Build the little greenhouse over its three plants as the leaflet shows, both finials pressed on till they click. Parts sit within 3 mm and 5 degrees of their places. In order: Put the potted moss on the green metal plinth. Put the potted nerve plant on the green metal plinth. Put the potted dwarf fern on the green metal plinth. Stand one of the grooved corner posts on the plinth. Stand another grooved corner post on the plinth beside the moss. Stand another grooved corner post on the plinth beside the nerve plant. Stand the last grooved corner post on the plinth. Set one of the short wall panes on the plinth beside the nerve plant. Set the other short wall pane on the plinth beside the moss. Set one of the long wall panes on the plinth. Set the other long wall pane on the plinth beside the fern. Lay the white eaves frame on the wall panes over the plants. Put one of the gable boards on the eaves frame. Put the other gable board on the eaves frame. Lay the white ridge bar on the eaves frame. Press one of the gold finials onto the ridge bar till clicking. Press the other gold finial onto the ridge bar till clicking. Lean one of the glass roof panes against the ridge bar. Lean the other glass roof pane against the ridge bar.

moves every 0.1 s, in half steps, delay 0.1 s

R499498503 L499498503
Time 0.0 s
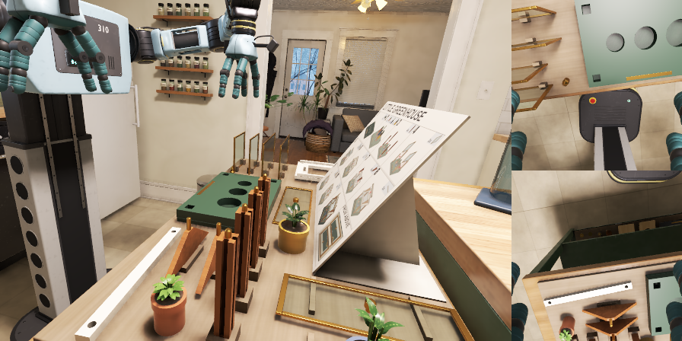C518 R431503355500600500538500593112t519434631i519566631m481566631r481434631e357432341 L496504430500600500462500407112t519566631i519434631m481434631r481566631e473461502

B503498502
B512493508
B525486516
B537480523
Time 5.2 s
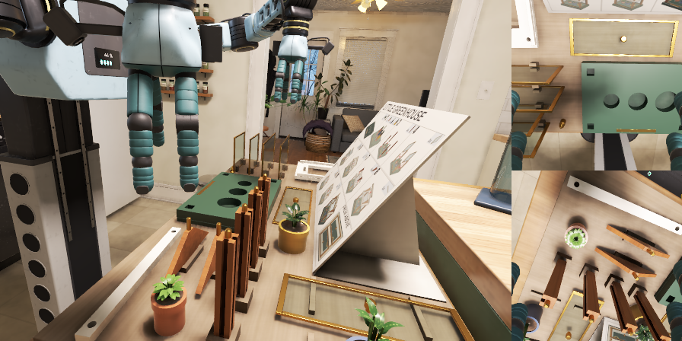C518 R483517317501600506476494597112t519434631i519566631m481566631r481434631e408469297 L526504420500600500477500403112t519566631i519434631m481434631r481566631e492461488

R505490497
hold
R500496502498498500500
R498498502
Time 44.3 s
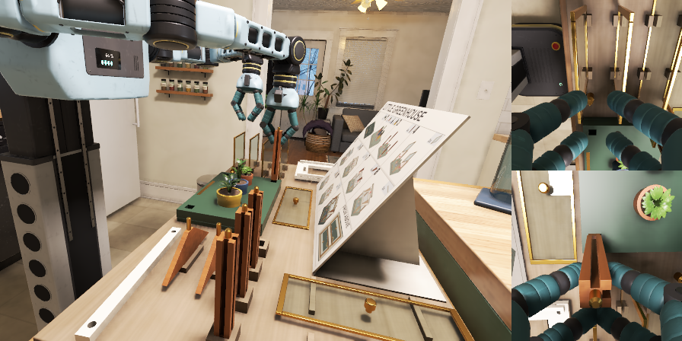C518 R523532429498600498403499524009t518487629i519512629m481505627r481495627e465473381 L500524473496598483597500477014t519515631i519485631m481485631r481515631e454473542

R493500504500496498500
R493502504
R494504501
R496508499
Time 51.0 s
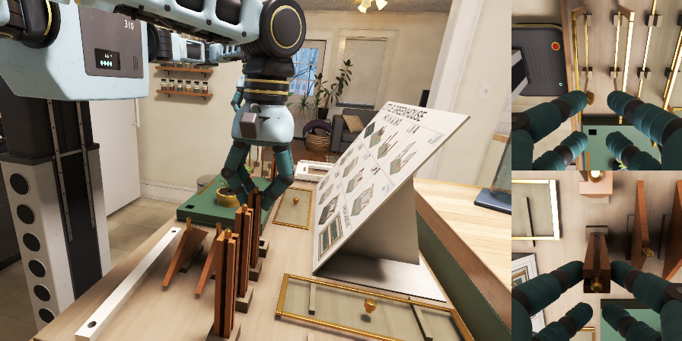C518 R508537341500600500403500523013t519486631i519515631m481509629r481492629e439473309 L500524473496598483597500477014t519515631i519485631m481485631r481515631e454473542

R496476501i500474487m500484491r500516491
R496452503t499516493i500475488m500485492r500515492
R493438516
R491436537i500476488m500486492
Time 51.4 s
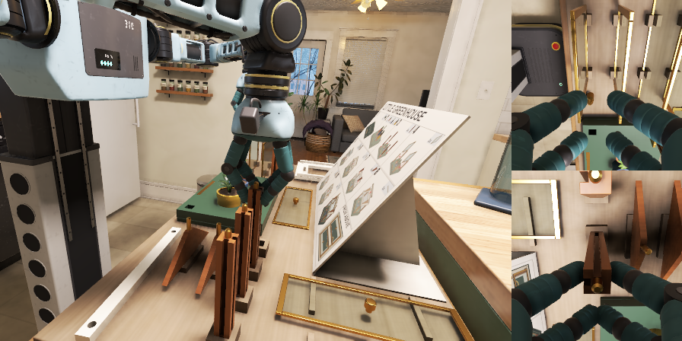C518 R508533341500600500403500523011t519487630i519514631m481506627r481495627e438471309 L500524473496598483597500477014t519515631i519485631m481485631r481515631e454473542

R484438571500500502500t500515494m500486493r500514493
R477436603i500476489
R471434627i500477489m500487493e536464535
R468432640
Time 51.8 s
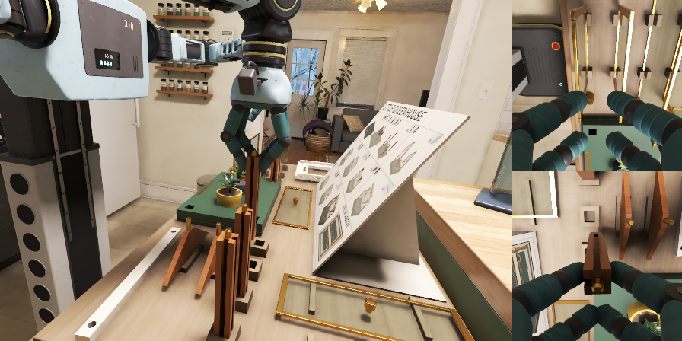C518 R506523353500600500403500523011t518487630i519515631m481506628r481495628e442467312 L500524473496598483597500477014t519515631i519485631m481485631r481515631e454473542

R465432644t500514495i500478490m500488494r500512494
R463434647t500513495
R462438649502500502500i500479490m500489494r500511494
R462444649t500512495i499480491m500490495r500510495
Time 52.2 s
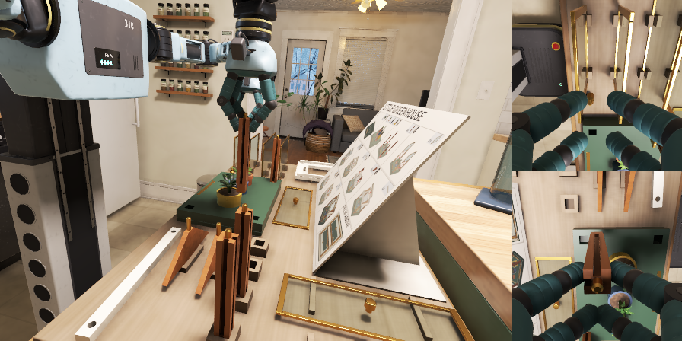C518 R501512376500600499403500523012t518487631i519515631m481506628r481495628e450460322 L500524473496598483597500477014t519515631i519485631m481485631r481515631e454473542

R460456651i499481492m500491496
R462470651502500502500t500511495i499482492r500509496
R464492649i499482492m500492496
R465514644503502504500t500511496i499482493r500508496
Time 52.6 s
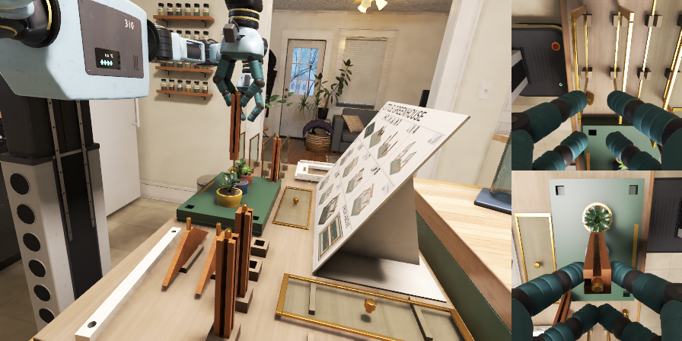C518 R496506397499600499403500523012t518487631i519515631m481506628r481495628e456457333 L500524473496598483597500477014t519515631i519485631m481485631r481515631e454473542

R467542638i499482493
R472568630i499482492m500491496r500509496
R476588621
R482598608
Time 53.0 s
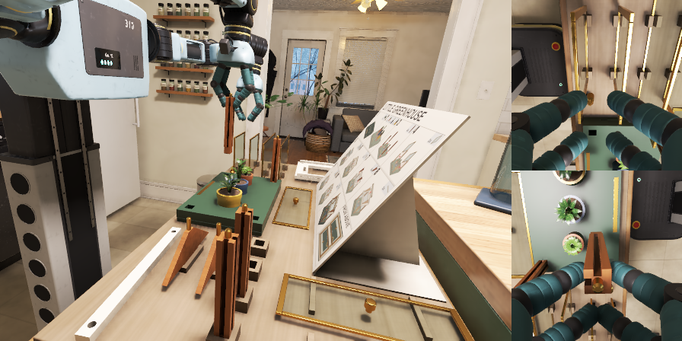C518 R491512423497600500403498524012t518487631i519515631m481506628r481495628e464459354 L500524473496598483597500477014t519515631i519485631m481485631r481515631e454473542

R485592585t500510496i499483493m500493496r500507496
R490576559i499484493m500493497
R495548534t500509496i499484493m500494497r500506497
R495524515i499484493
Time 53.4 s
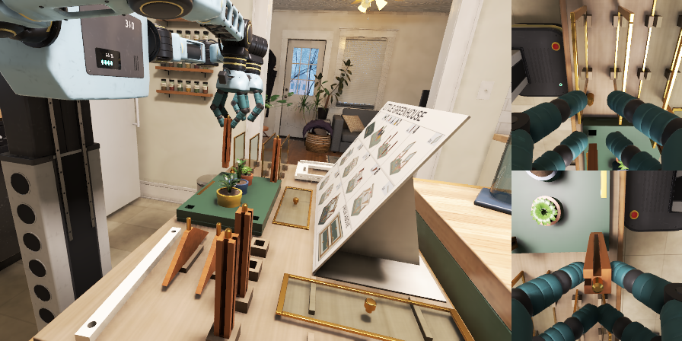C518 R489526436497600500403497524012t518487631i519515631m481507628r481495628e466465364 L500524473496598483597500477014t519515631i519485631m481485631r481515631e454473542

R498508502502500500500i499484493
Rt500511496i499483493m500492496r500508496
R498500498i499481492m500491496r500509496
Rt500512495i498481491m500490495r500510495
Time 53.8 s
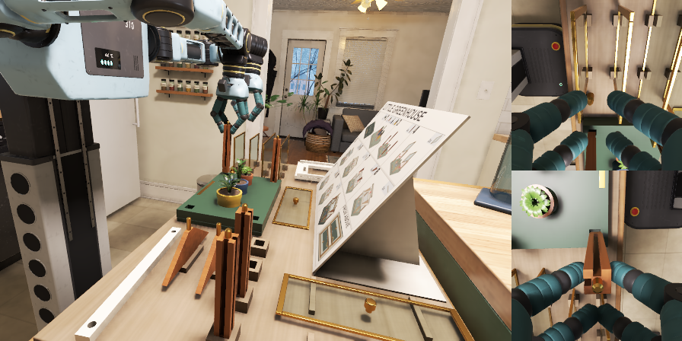C518 R489528437497600501403497524012t518486631i519515631m481507628r481495628e466466365 L500524473496598483597500477014t519515631i519485631m481485631r481515631e454473542

R498500498i498481491
R499500496i498481492
R499502494i498482492m500491496
R499502494i498481492
R497506496i498481492
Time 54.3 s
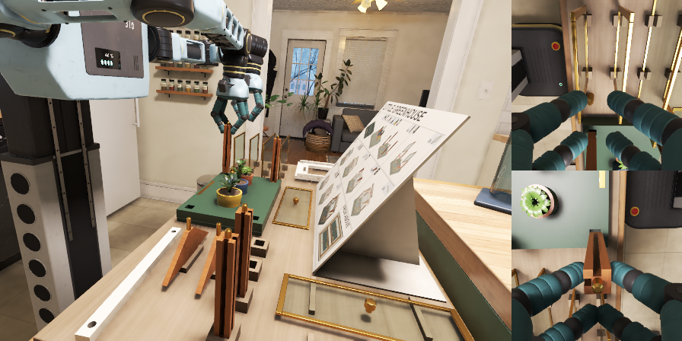C518 R489529437497600501403497524012t518487630i519515631m481507628r481495628e466466365 L500524473496598483597500477014t519515631i519485631m481485631r481515631e454473542

R498510498i498481492
R498516498i498481492
R496522499500500498500i498481492r500509496
R496522499i498481492
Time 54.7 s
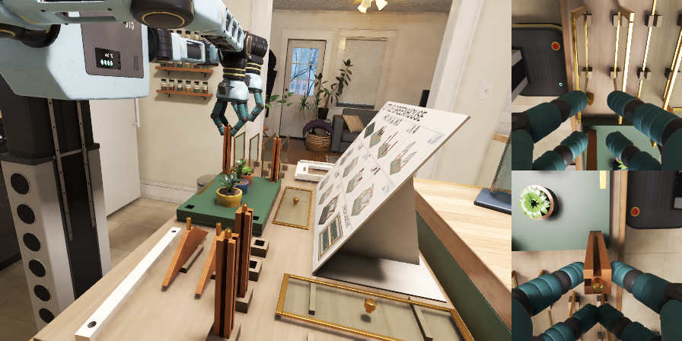C518 R490531437497600501403497524012t518487630i519515631m481507628r481495628e466467364 L500524473496598483597500477014t519515631i519485631m481485631r481515631e454473542

R494520501498500498500t501511496i498481492
R496516501i498481492
Ri498482492
Rt500511496i498482492r500508496
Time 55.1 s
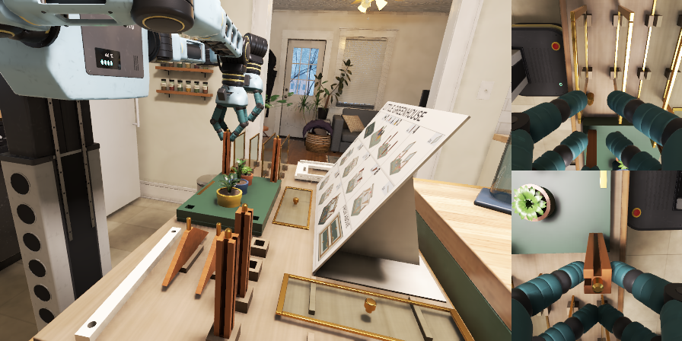C518 R489534437498600500403498524012t519487631i519515631m481507628r481495628e466468365 L500524473496598483597500477014t519515631i519485631m481485631r481515631e454473542

Ri498482492m500492496
Ri498483492
Rt500510496i498483493
Ri498483493 L496502499502500500500
Ri498483493 L481514508509500496500
Ri498483493 L468530515519500492500
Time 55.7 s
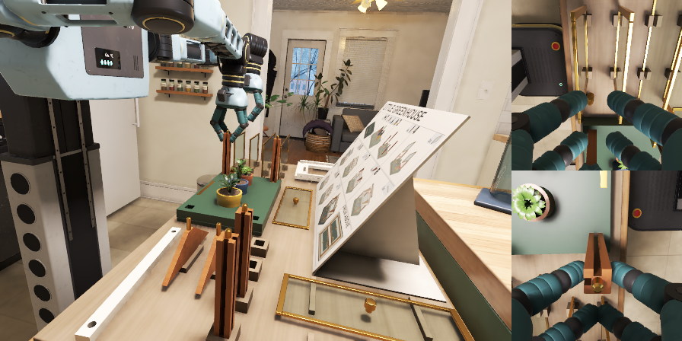C518 R489534437498600500403498524012t519487631i519515631m481507628r481495628e466468365 L500524473496599483597500477014t519515631i519485631m481485631r481515631e454473542

Ri498483493 L464542516526498488500
Rt500508497i498487495m500494497r500506497 L470546512526498488500
Rt500503499i499495498m500498499r500502499 L483532506518500490500
Rt500499500i500501500m500501500r500499500
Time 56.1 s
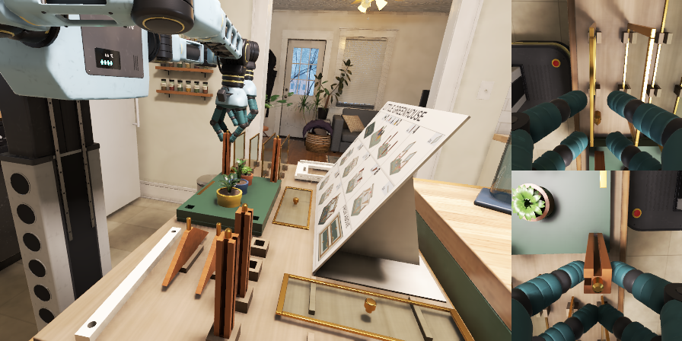C518 R489534437498600500403498524012t519486631i519515631m481507628r481495628e466468365 L495531476502600496597497477014t519515631i519485631m481485631r481515631e453474542

Rt500497500i500503500m500503500r500497500 L496506499
Rt500495500i500505500m500505500r500495500 L496500499502500500500
Rt500493500i500506499m500509501r500489501
Rt500495500i500503500m500509502r500489502
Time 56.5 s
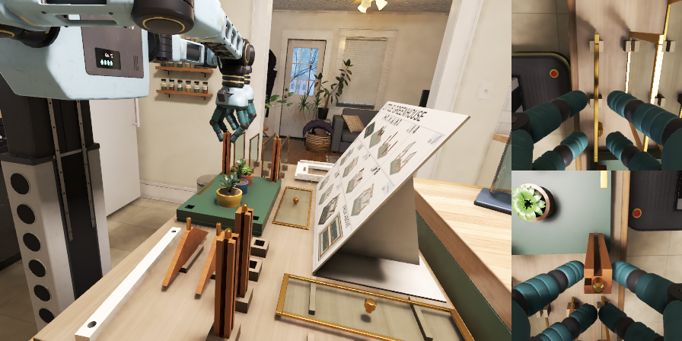C518 R489534437498600500403498524019t519483631i519518631m481510628r481492628e466468365 L495532476503600499597496477014t519515631i519485631m481485631r481515631e453474542

Rt499498500m500508502r500491502
Rr500494501
Rm500503501r500496501
R498494498
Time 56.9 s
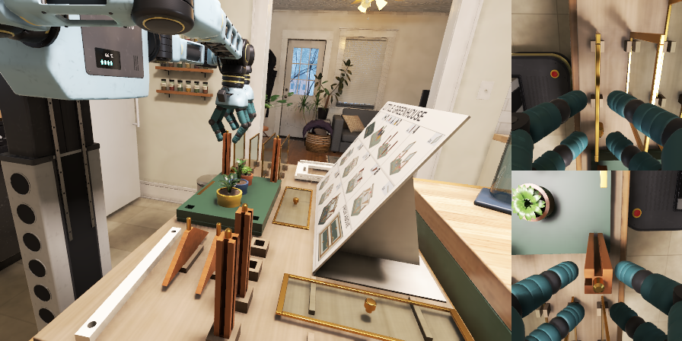C518 R489534437498600500403498524026t518479631i519521631m481519631r481481630e466468365 L494532476503600499597497477014t519515631i519485631m481485631r481515631e454474542

R498474498
R497450495t500499500i500501500m500502500r500498500
R498438480500500498500
R499438457r500499500
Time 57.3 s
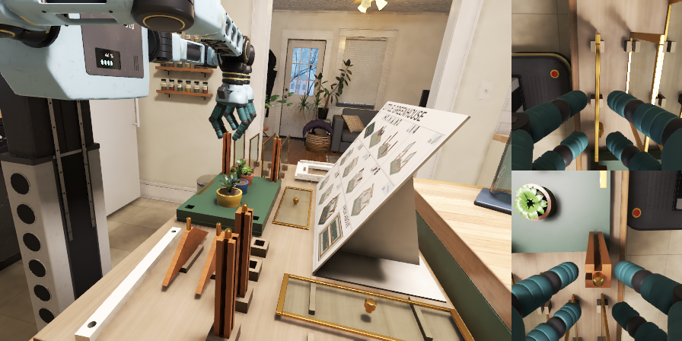C518 R489530437498600500403498524027t518479631i519522631m481521631r481479631e466466364 L494532476503600499597497477014t519515631i519485631m481485631r481515631e454474542

R500442422
R505446387
R510456361500500500500
R515472346500500500500
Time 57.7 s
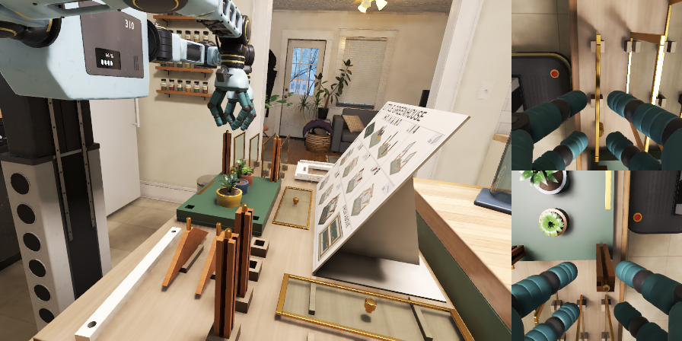C518 R490521425499600500403499524028t518478631i519522631m481522631r481478631e464461350 L494532476503600499597497477014t519515631i519485631m481485631r481515631e454474542

R520494341e456496376
R526512339
R528524341498500500500
R528526339
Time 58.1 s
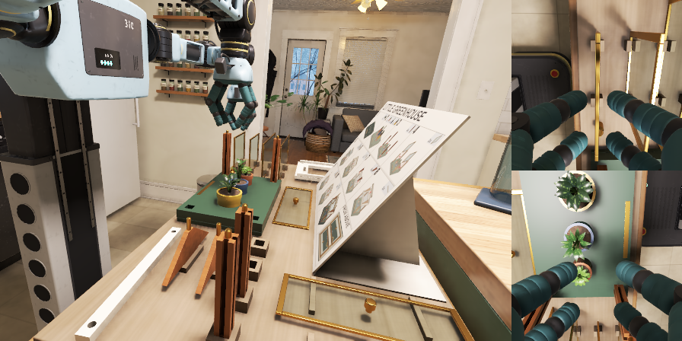C518 R494520400500600501403500524028t518478631i519522631m481522631r481478631e456461330 L494532476503600499597497477014t519515631i519485631m481485631r481515631e453474542

R525526337
R525522335498500498500
R523518336
R521516336
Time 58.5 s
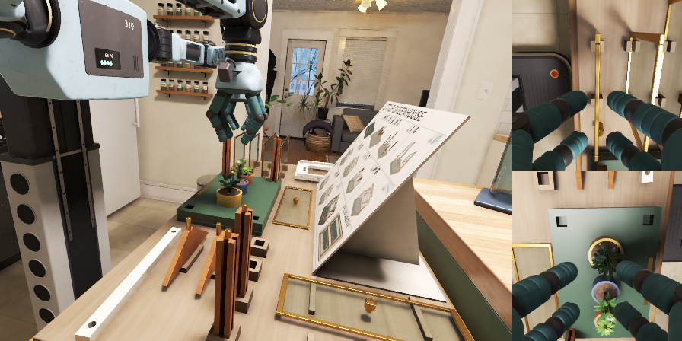C518 R498523374500600501403500524028t518478631i519522631m481522631r481478631e445465316 L494532476503600499597497477014t519515631i519485631m481485631r481515631e453474542

R521512334
R521510334e439506453
R519508339
R517506347
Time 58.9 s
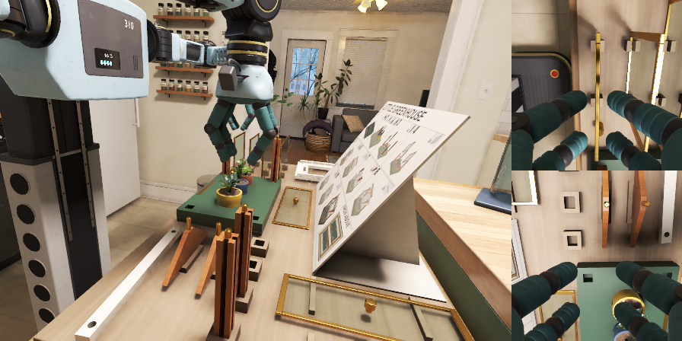C518 R502525348500600501403500524028t518478631i519522631m481522631r481478631e435467307 L494532476503600499597497477014t519515631i519485631m481485631r481515631e453474542

R512506373
R508506400
R504506440
R502502469
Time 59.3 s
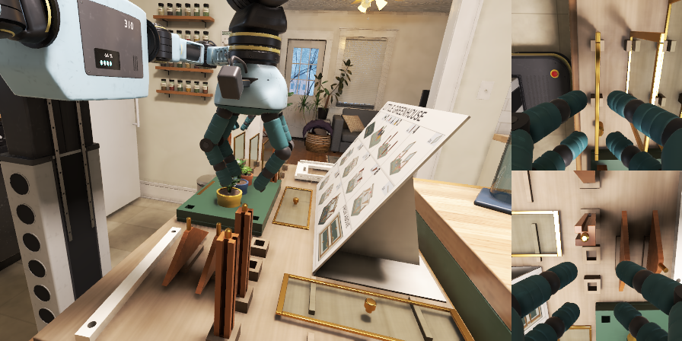C518 R504526328500600500403500524028t518478631i519522631m481522631r481478631e430468305 L494532476503600499597497477014t519515631i519485631m481485631r481515631e453474542

hold
hold
hold
R500524502
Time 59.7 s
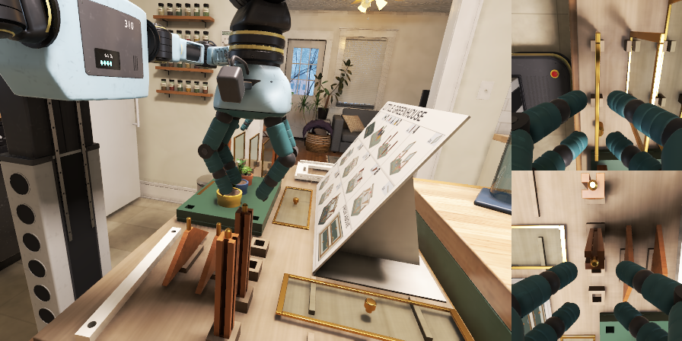C518 R504527326500600500403500524028t518478631i519522631m481522631r481478631e430468304 L494532476503600499597497477014t519515631i519485631m481485631r481515631e453474542

R503548504500498500500
R503562504
R500558502t500505500i500495500m500495500r500505500
R498540500t500510500m500490500r500510500
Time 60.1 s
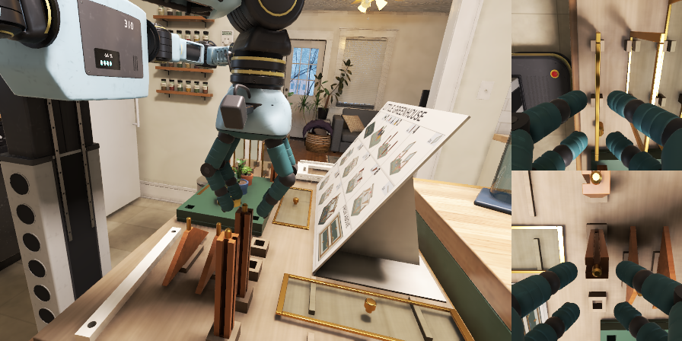C518 R505535326500600500403500523026t518479631i519522631m481521631r481479631e432471305 L494532476503600499597497477014t519515631i519485631m481485631r481515631e453474542

Rt500507500i500495500m500496500r500504500 L498500500
Rt500504500i500495500m500495500r500505500
Rt500499500i500497500m500497500r500504500
Rt500508497i500487495m500487495r500513495
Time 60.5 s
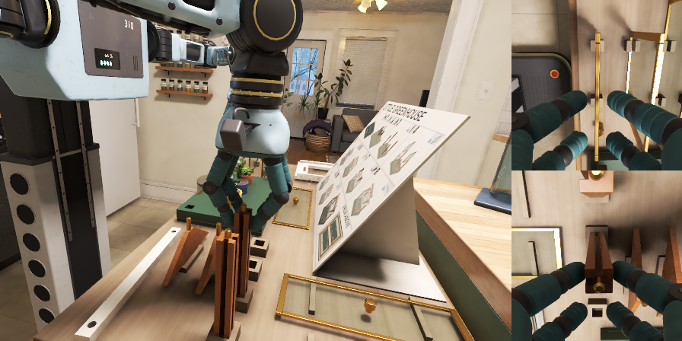C518 R505537326500600500403500523015t518485631i519517632m481514631r481486631e432472305 L494532476503600499597497477014t519515631i519485631m481485631r481515631e453474542

Rt500517492i500476488m500476488r500523488
Rt500521490i500471484m500473484r500526484
R498494500t500518491i500474486m500482489r500518489
R498474500t500517492m500483490r500517490
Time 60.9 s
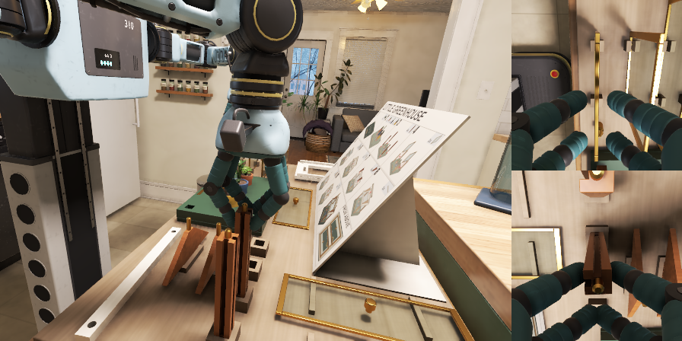C518 R505538326500600500403500523011t518487630i519515631m481505627r481495627e432472305 L495532476503600499597497477014t519515631i519485631m481485631r481515631e453474542

R498452500500498498500t500516493i500475487m500484491r500516491
R496440503500484500500
R497440507500464500500i500476488m500485492r500515492
R499442516500432502500t500515493
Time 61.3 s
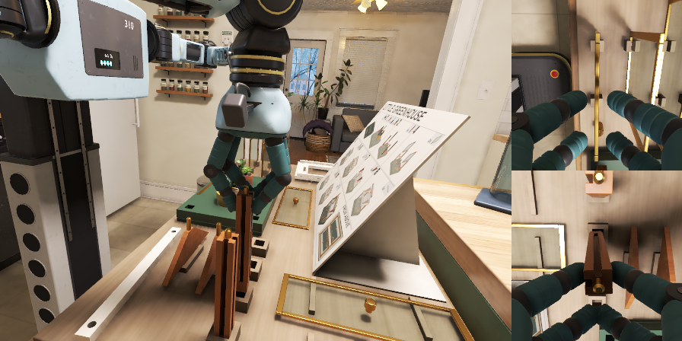C518 R505531326501600500402501519011t518487630i519515631m481505627r481495627e431470305 L494532476503600499597497477014t519515631i519485631m481485631r481515631e453474542

R501442526500404500500t500515494
R502444538500386500500e515476511
R500446547498376500500i500477489m500486492r500514492
R500452557498374502500
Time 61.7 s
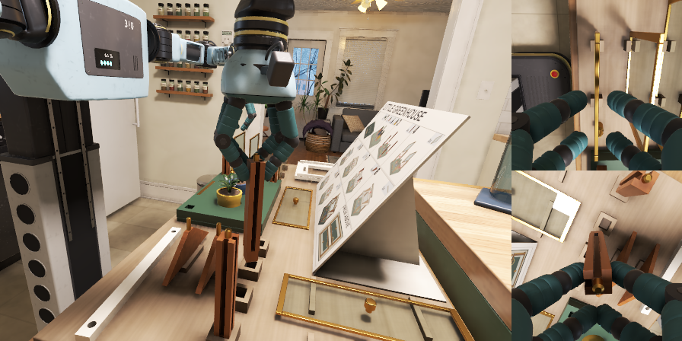C518 R505522330500600500405500468011t518487630i519515631m481505628r481494627e432467305 L495532476503600499597497477014t519515631i519485631m481485631r481515631e453474542

R501460561498372502500t500514494i500478490m500487493r500513493
R501470565498372502500i500479490
R502480567498372500500m500488494r500512494
R503490571500372500500
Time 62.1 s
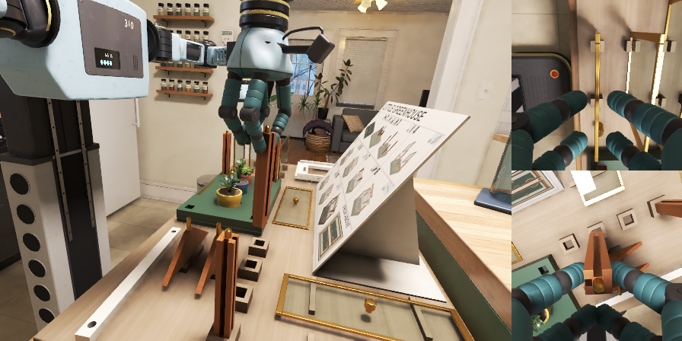C518 R506516340500600499449499414012t518487630i519515631m481505628r481494628e436464308 L494532476503600499597497477014t519515631i519485631m481485631r481515631e453474542

R503500571500372500500e530494524
R502510569500372500500e530498524
R501520565498372500500t500513495i500480491
R501530561498372498500m500489494
